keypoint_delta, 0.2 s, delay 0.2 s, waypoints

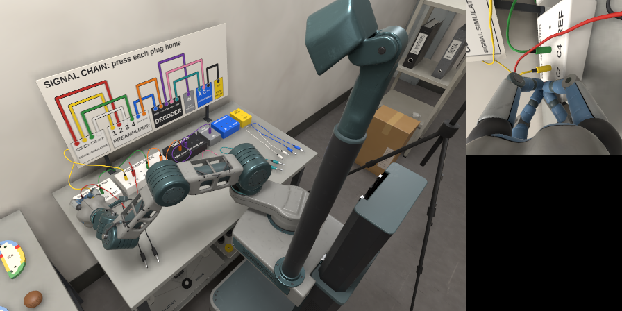R -492 896 647, -64 43 64, -31 62 -72, 4, tips 0 -14 154, 8 0 152, 0 9 152, -13 0 155. Base. Camera 965, 4 70 72, 100 -6 0

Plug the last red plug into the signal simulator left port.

R491473509519527502514546468t500493503i514500506m500512505r491500503 B500500500
